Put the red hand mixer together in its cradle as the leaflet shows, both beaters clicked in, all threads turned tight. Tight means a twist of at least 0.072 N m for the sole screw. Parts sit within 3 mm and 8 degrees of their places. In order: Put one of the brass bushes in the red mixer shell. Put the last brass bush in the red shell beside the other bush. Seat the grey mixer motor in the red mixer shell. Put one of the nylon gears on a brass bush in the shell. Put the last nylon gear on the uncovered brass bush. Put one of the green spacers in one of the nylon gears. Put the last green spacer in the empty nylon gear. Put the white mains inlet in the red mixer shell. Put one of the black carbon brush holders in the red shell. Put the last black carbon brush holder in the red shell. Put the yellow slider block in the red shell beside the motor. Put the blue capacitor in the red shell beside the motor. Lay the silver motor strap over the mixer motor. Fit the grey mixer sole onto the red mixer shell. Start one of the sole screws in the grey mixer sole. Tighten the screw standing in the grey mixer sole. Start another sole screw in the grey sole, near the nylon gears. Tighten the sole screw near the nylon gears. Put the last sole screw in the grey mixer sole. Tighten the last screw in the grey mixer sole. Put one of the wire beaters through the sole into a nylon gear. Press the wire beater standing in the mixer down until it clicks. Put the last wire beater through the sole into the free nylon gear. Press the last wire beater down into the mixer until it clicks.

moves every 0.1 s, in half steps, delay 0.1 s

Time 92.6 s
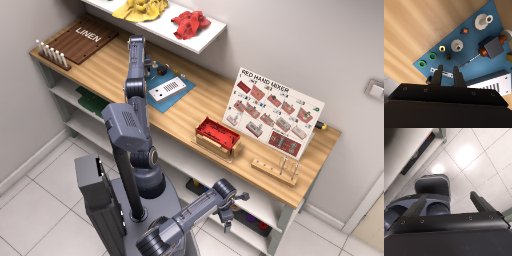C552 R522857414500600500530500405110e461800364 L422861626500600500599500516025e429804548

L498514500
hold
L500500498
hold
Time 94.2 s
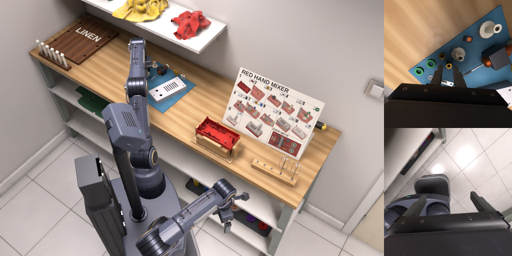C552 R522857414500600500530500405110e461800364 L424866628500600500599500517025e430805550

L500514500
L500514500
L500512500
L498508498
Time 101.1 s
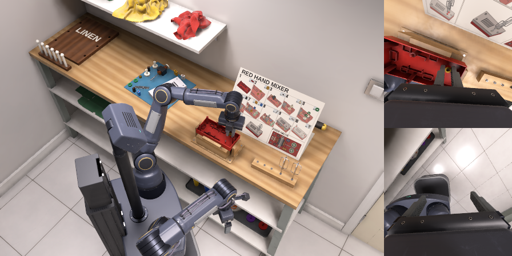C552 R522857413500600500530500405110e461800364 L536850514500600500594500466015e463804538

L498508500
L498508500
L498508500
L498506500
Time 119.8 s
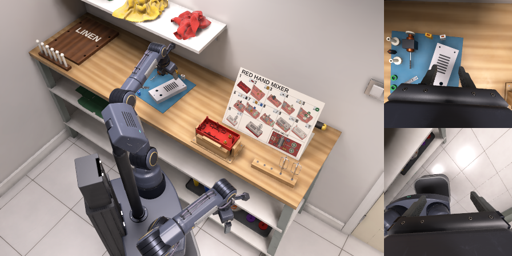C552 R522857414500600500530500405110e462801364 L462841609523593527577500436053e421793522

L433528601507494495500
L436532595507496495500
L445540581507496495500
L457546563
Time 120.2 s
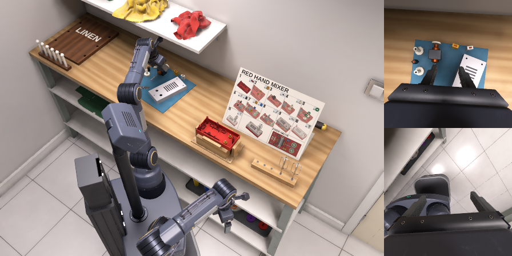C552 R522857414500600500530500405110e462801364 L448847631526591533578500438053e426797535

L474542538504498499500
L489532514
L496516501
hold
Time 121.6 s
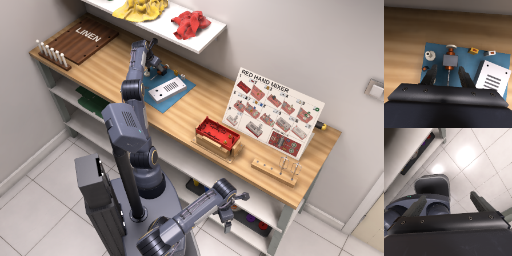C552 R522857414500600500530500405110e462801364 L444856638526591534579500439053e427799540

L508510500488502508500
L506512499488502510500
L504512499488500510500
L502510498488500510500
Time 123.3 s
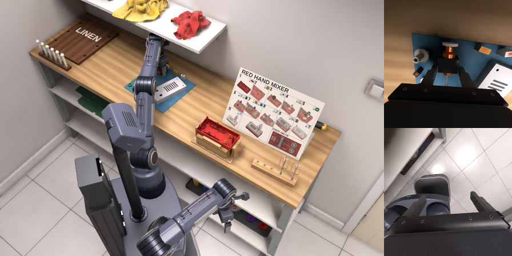C552 R522857414500600500530500405110e462801364 L445867638500600500578500438044e437814561

L498498498500500500490
L498498498500500500490
L498498498500500500490
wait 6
L496498497
hold
hold
L498488498506500499500
L498480500515500499500
L500474498529500496500
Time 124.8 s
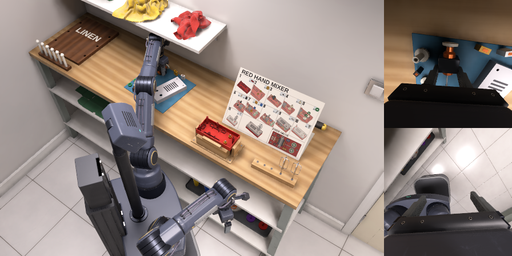C552 R522857414500600500530500405110e462801364 L445866638500600503578502438044e437811558

L502470490542500494500
L511452466544500493500
L520438441540500494500
L533434419526502495500
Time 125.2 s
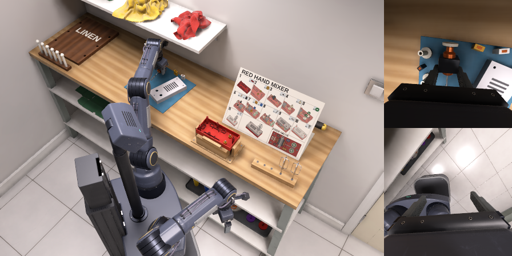C552 R522857414500600500530500405110e462800364 L447859634504595531579516441044e428797535

L543438407507502497500
L553440401494500499500
L557446401487498502500
L562450398484496501500
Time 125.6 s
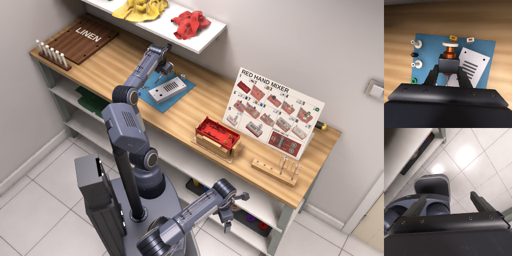C552 R522857414500600500530500405110e462801364 L457846614505593535579518441044e419793522

L563454399480492500500
L567456399478480498500
L569460402478466496500
L571466400477454493500
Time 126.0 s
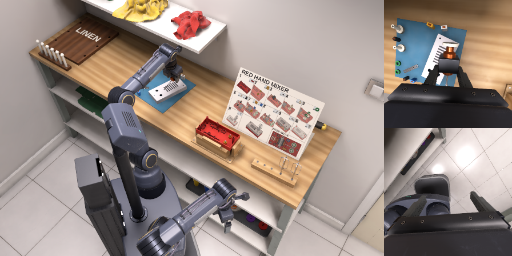C552 R522857414500600500530500405110e462801364 L471837592503597522585509449044e418794523

L571470400477444491500
L571474402479436494500
L571478404480432496500
L568482406482428498500
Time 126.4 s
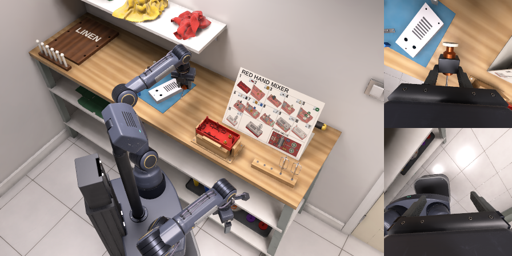C552 R522857414500600500530500405110e462801364 L484832573501600510599500483044e421794526

L569486402482426500500
L567490403484428501500
L567494401487430503500e546510526
L566502397489434504500e550510524
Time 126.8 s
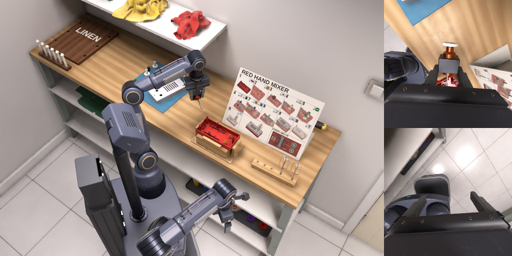C552 R522857414500600500530500405110e462801364 L501829549500600496590502543044e432796533

L563508401491440504500
L559516400495448505500
L551524408501460504500
L537530430506476501500
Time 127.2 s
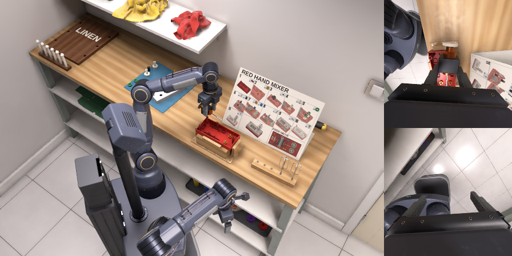C552 R522857414500600500530500405110e462801364 L514831530499600491568508573044e440797535

L522532453509488498500
L511524476511494498500
L504518491510498500500
L500516498
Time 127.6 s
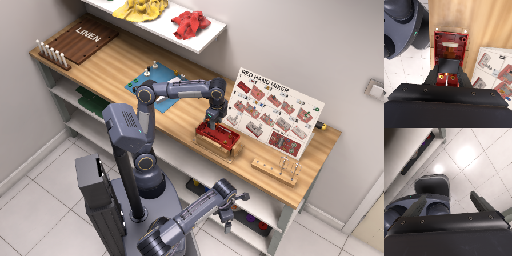C552 R522857413500600500530500405110e462801363 L520839518500600498558502581044e445797534

L498516500502500500500
L498516500
L496518501
L498520502
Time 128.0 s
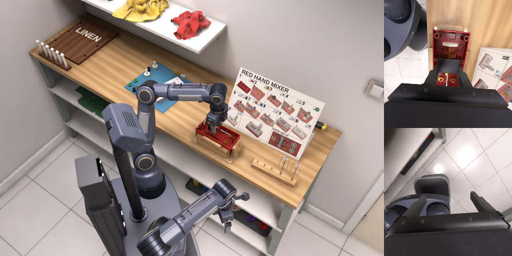C552 R522857413500600500530500405110e462801363 L520843518500600500558500581044e444797534

L498522500
L498514500
hold
hold
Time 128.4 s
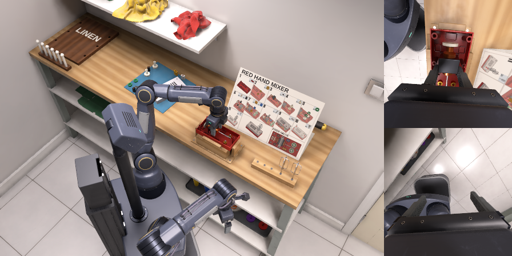C552 R522857413500600500530500405110e462801364 L520848518500600499558501581044e444797535

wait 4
L498496502
hold
hold
hold
L498498500502500500500
hold
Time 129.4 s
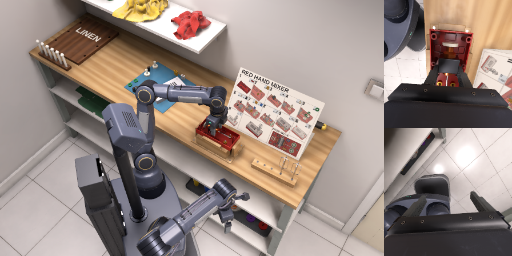C552 R522857413500600500530500405110e462801363 L520847519500600500558500581044e444797535

L498500500
L498502500
L498502500
L498502500
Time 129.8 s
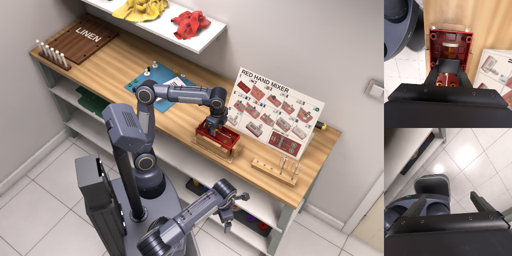C552 R522857413500600500530500405110e462801364 L520848519500600500558500581044e444797535

L498504500
L498510500
L498514500
L498518500
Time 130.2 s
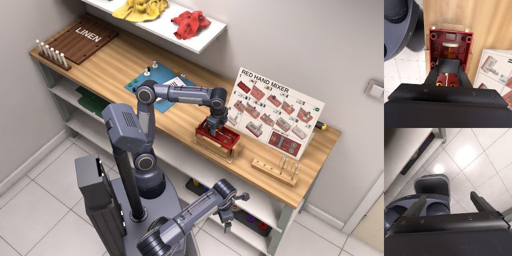C552 R522857413500600500530500405110e462801364 L520848519499600501558500581044e445797535

L498520500
L496520501
L495518503
hold
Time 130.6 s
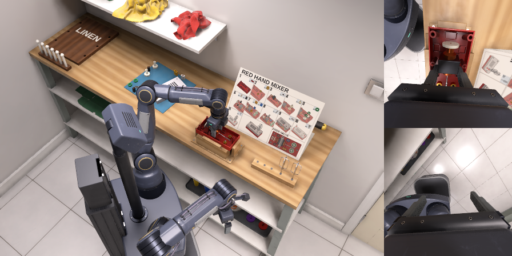C552 R522857413500600500530500405110e462801364 L521850518499600501559500581044e445797535

hold
hold
L493508503500498498510
L493498503500498498505
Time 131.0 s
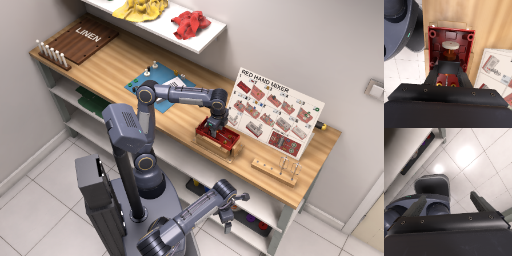C552 R522857413500600500530500405110e462801364 L521850518499600501558500581044e445797535

L493484503
L496468501
L498464500
L498470500
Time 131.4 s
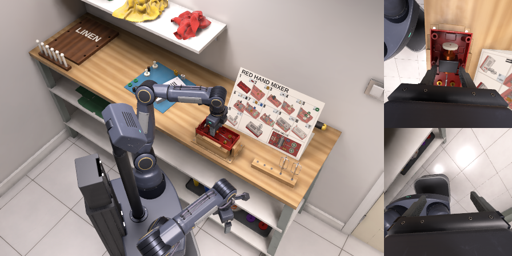C552 R522857414500600500530500405110e462801364 L520845519500600501558499582049e444797534

L498482500
hold
hold
L500500500500500500460
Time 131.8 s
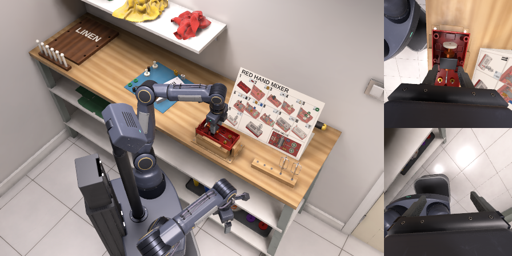C552 R522857413500600500530500405110e462801364 L520842519500600501558499581049e444797534

L498500500500500500460
L498500500500500500465
hold
hold
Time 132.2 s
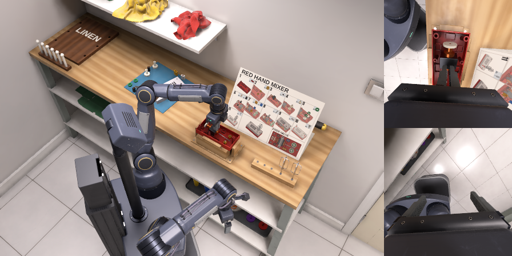C552 R522857413500600500530500405110e462801364 L520843519500600501558499581000e445797534

hold
L496498501
L491498506
L484498509498500500500
L484498509
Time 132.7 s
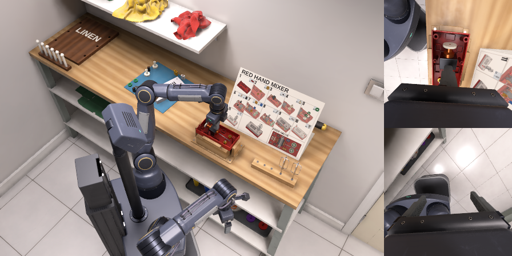C552 R522857413500600500530500405110e462801364 L519843520500600501558500582000e443797534

L486500509
L491500506
hold
hold
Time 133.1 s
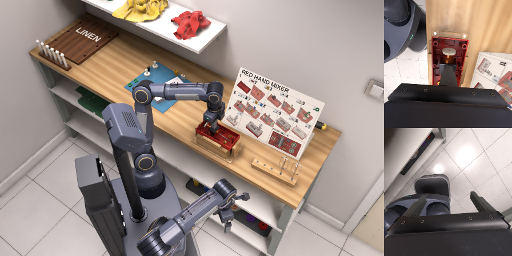C552 R522857413500600500530500405110e462801364 L517843521500600500558500582000e441797534

hold
L498502500
L498508500
L498512500
L498516500
L498520500
L498526500
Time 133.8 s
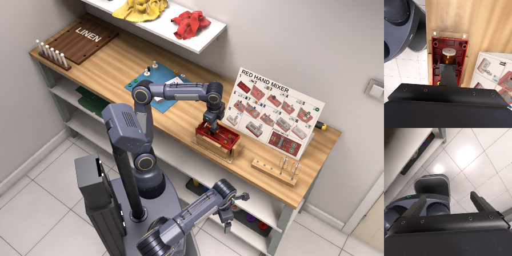C552 R522857413500600500530500405110e462801364 L517843521501600500558499581000e440796534

L498530500
L498534500
hold
L498500502
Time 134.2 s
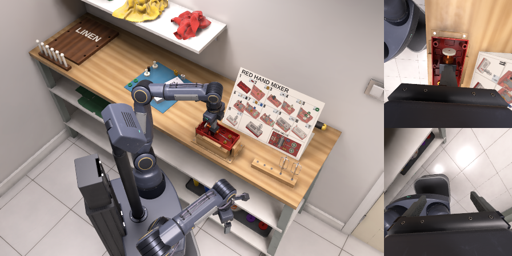C552 R522857413500600500530500405110e462801364 L517843521501600501558499581000e440796534

hold
hold
L498500500500500498500
hold
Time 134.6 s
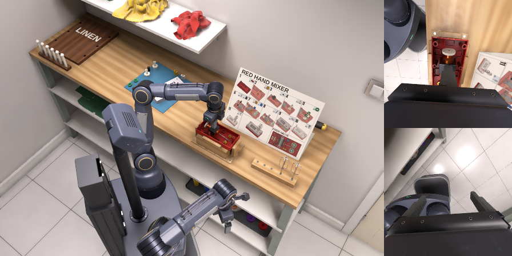C552 R522857413500600500530500405110e462801364 L517843521500600500558500581000e441797534

R498500500
L496502499500500502500
L496508499
L496512499
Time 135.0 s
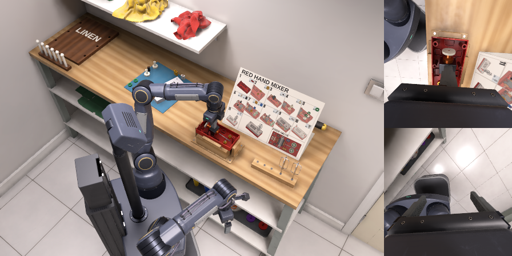C552 R522857413500600500530500405110e462801364 L517843521500600501558499581000e441796534

L496518499
L496522499
L496526499498500502500
L496532499
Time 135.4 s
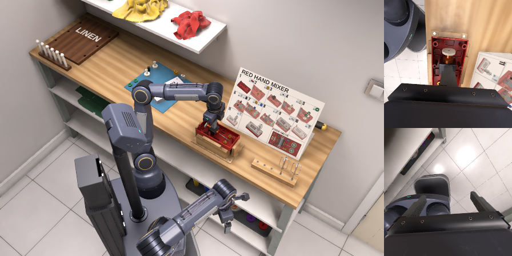C552 R522857413500600500530500405110e462800364 L517843521501600501558499581000e440796534

L496536499
L498540502
L500500502
hold
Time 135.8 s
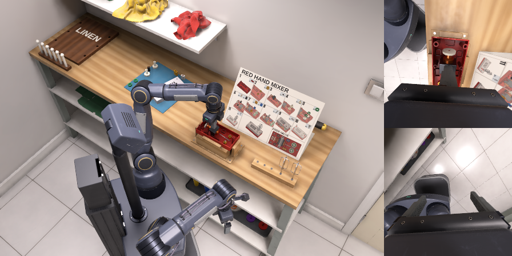C552 R522857413500600500530500405110e462801363 L517843521500600501558499581000e441797533

hold
L496500501500500498500
hold
hold
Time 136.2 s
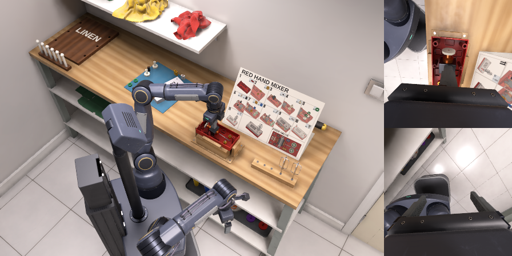C552 R522857413500600500530500405110e462801364 L517843521501600501559499581000e440796533

L496502501498500502500
L496508501
L496512501
L496516501
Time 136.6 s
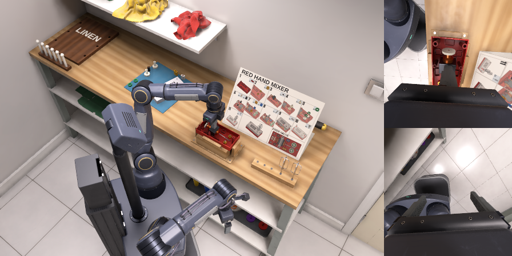C552 R522857413500600500530500405110e462801364 L517843521501600500559499581000e440796533

L496522501
L496526501
L496530501499498504500
L496536501
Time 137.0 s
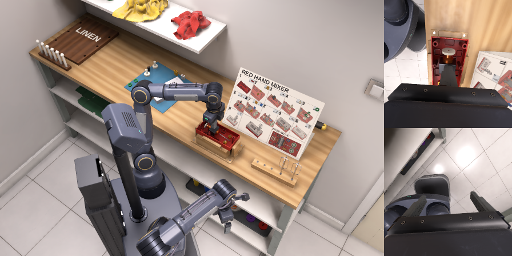C552 R522857413500600500530500405110e462800364 L517843521502600501559498581000e440796533

L496540501
L500500502500500502500
L498500502497500504500
hold
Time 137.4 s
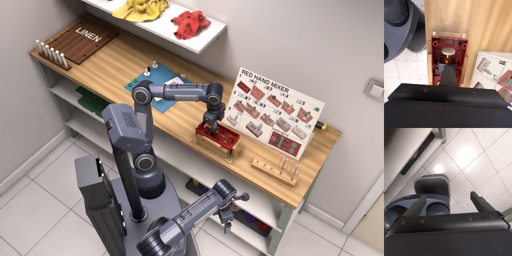C552 R522857413500600500530500405110e462801364 L517843521501600501559498581000e440797533

hold
hold
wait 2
L494506501
L494510501
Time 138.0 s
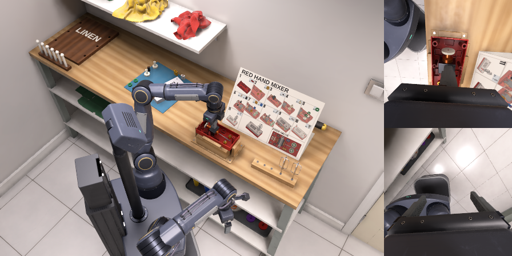C552 R522857413500600500530500405110e462801364 L517843521501600500559499581000e440796533

L494514501
L496520499
L496524499
L496528499
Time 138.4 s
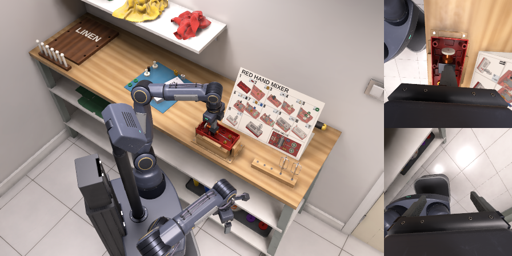C552 R522857413500600500530500405110e462800364 L517843521502600501559498581000e440796533

L496534501497498505500
L496538501
L500500502500500500500
L498500502498500502500
